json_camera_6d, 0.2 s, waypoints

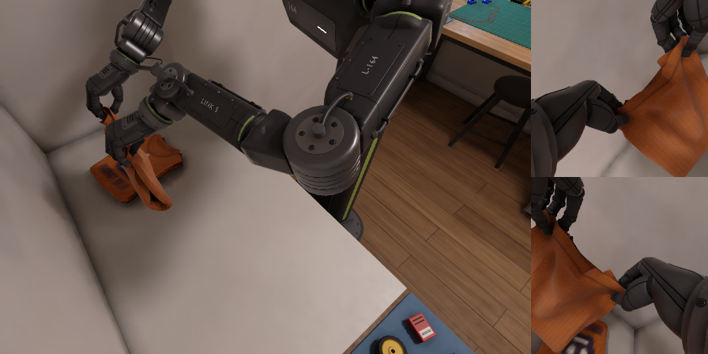R -367 -143 694, -22 74 63, -71 32 -63, 2, tips 13 33 103, 15 49 105, 2 47 106, -11 41 102, -23 43 92. L -289 -46 618, -28 66 69, 90 -6 43, 1, tips 14 -33 104, 17 -47 106, 6 -47 107, -11 -39 102, -23 -40 92. Base. Camera 738, -1 -61 -79
{"right": {"position": [-0.367, -0.143, 0.694], "rotation": [0.670, 0.586, -0.456, -0.709, 0.322, -0.627], "gripper": 0.002, "thumb": [0.013, 0.033, 0.103], "index": [0.015, 0.049, 0.105], "middle": [0.002, 0.047, 0.106], "ring": [-0.011, 0.041, 0.102], "little": [-0.023, 0.043, 0.092]}, "left": {"position": [-0.289, -0.046, 0.618], "rotation": [-0.329, -0.746, 0.579, 0.901, -0.065, 0.429], "gripper": 0.001, "thumb": [0.014, -0.033, 0.104], "index": [0.017, -0.047, 0.106], "middle": [0.006, -0.047, 0.107], "ring": [-0.011, -0.039, 0.102], "little": [-0.023, -0.040, 0.092]}, "base": [0.000, 0.000, 0.000]}

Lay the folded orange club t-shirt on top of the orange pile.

{"right": {"position": [-0.391, -0.145, 0.696], "rotation": [0.687, 0.573, -0.447, -0.693, 0.331, -0.640], "gripper": 0.000, "thumb": [0.017, 0.058, 0.090], "index": [0.017, 0.033, 0.098], "middle": [0.003, 0.038, 0.101], "ring": [-0.011, 0.041, 0.102], "little": [-0.023, 0.043, 0.092]}, "left": {"position": [-0.309, -0.049, 0.623], "rotation": [-0.350, -0.738, 0.578, 0.892, -0.074, 0.446], "gripper": 0.000, "thumb": [0.017, -0.059, 0.090], "index": [0.016, -0.029, 0.098], "middle": [0.004, -0.034, 0.100], "ring": [-0.011, -0.038, 0.102], "little": [-0.023, -0.040, 0.092]}, "base": [0.000, 0.000, 0.000]}
